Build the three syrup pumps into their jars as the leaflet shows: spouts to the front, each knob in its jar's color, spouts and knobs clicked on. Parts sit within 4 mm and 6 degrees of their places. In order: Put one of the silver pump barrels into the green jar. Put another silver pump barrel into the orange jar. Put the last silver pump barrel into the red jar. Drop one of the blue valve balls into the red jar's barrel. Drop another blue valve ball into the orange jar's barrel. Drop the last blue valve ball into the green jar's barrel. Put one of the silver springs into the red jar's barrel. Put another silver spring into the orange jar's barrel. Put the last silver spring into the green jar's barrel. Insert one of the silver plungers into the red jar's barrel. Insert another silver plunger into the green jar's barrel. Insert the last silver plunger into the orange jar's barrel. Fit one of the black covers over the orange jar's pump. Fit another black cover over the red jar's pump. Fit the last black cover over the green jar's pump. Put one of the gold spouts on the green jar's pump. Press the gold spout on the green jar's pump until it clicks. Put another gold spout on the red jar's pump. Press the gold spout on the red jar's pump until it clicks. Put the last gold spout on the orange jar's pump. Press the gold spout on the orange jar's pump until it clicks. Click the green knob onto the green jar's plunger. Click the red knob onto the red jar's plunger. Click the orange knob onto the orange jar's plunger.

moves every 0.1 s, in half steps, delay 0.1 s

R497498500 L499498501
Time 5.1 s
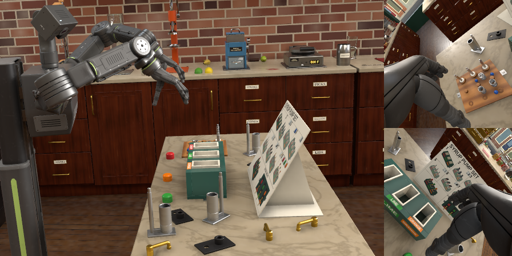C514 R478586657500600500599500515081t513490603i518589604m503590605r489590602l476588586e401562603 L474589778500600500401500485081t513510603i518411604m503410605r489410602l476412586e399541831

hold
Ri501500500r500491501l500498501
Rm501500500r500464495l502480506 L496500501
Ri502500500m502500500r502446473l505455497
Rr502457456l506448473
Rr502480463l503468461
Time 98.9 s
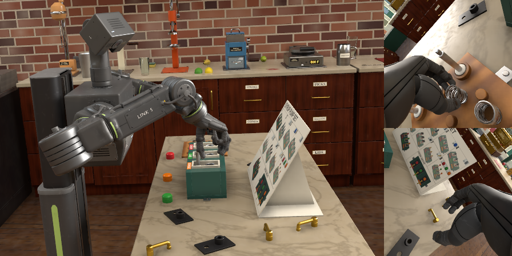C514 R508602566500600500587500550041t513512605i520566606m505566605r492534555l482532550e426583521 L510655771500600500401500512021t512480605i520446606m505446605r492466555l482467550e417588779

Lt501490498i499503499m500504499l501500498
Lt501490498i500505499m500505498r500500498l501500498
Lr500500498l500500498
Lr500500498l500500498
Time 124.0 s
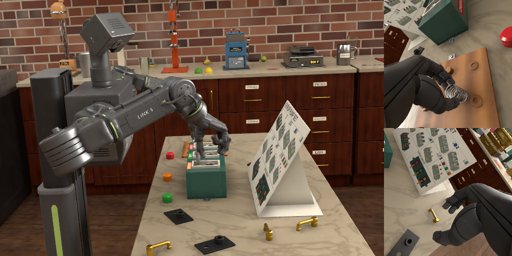C514 R508602566500600500587500550041t513512605i520566606m505566605r492534555l482532550e426583521 L496654778501600499452501588020t512477604i520444605m506445605r492466549l482467545e422584780

L505412453
L508406425500504500500m499504499r499499499l500499499
L512412405500506500500t501490497i500506498m499505498
L513422390499506501500t501489497i500507498r500499499
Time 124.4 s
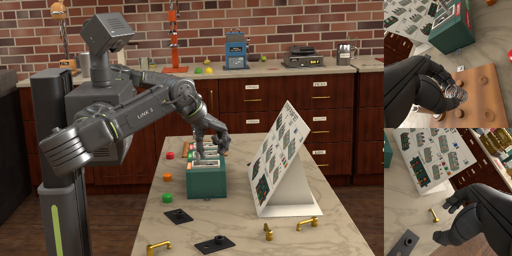C514 R508602566500600500587500550041t513512605i520566606m505566605r492534555l482532550e426583521 L497639770501600500453500588020t512477604i520445605m505445605r492465548l482466544e418581779

L514432381499508501500t501488497m500505498r500499499
L515440377499508501500
L515444374
L515448372497506500500t502489497
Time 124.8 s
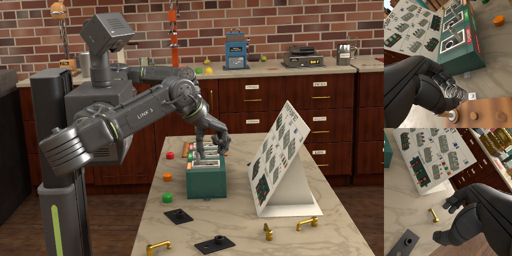C514 R508602566500600500587500550041t513512605i520566606m505566605r492534555l482532550e426583521 L500629754500600500457500590019t511477604i521445605m505446605r492464547l482465543e419580779

L517450370499508499500
L517450370499508499500
L517450370499508499500
L515452372497508500500
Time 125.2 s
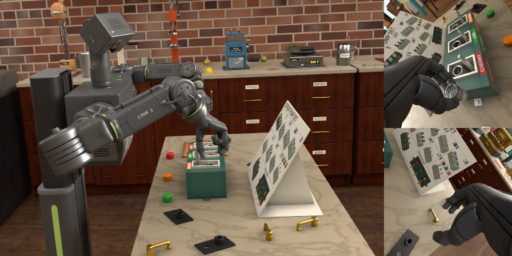C514 R508602566500600500587500550041t513512605i520566606m505566605r492534555l482532550e426583521 L503620730500600501461499592019t512477604i521445605m505446605r492464547l482465543e430584780

L515454372
L515462374497506500500
L515470377499506499500e622528477
L514486381499508499500e619520468
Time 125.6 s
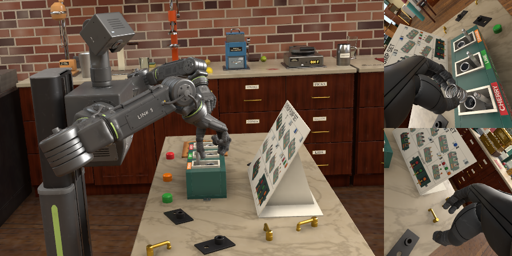C514 R508602566500600500587500550041t513512605i520566606m505566605r492534555l482532550e426583521 L505613712500600500464499593019t512477604i521445605m505446605r492464547l482465543e444588779

L513504387e610518461
L509530403500506500500
L507552421
L504572449
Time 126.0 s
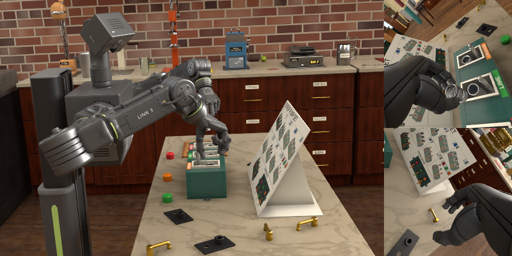C514 R508602566500600500587500550041t513512605i520566606m505566605r492534555l482532550e426583521 L508613693500600501467499594019t512477604i521445605m505446605r492464547l482465543e463592773

L501582472497502500500
L497576489
L497562497
L499540501
